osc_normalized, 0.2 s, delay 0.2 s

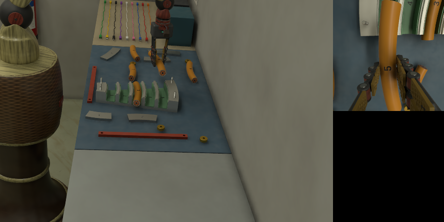R 607 184 128, -1 1 -100, -95 -32 1, 30. Base. Camera 641 -1599 935, 1 86 -51, 99 4 10

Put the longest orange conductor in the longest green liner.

[0.005, -0.006, -0.095, 0.000, 0.000, 0.000, 0.69, 0.000, 0.000, 0.000]
